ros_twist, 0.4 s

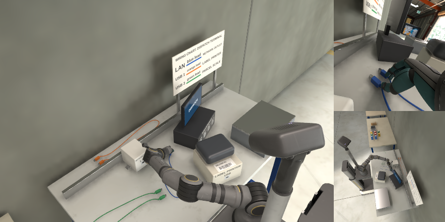R 606 -28 34, 44 -22 -87, -28 -95 9, 17, tips 13 27 104, 18 55 105, 4 57 105. Base. Camera -195 674 1219, 57 -52 -64, -70 -71 -4

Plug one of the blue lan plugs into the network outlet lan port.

twist: {linear: {x: 0.027, y: -0.007, z: -0.023}, angular: {x: 0.00, y: 0.00, z: 0.00}}
gripper: {position: 0.023}
thumb: {thumb_x: 0.001, thumb_y: -0.007, thumb_z: -0.001}
index: {index_x: 0.000, index_y: 0.000, index_z: 0.000}
middle: {middle_x: 0.000, middle_y: 0.000, middle_z: 0.000}
cmd_vel: {linear: {x: 0.000, y: 0.000}, angular: {z: 0.000}}
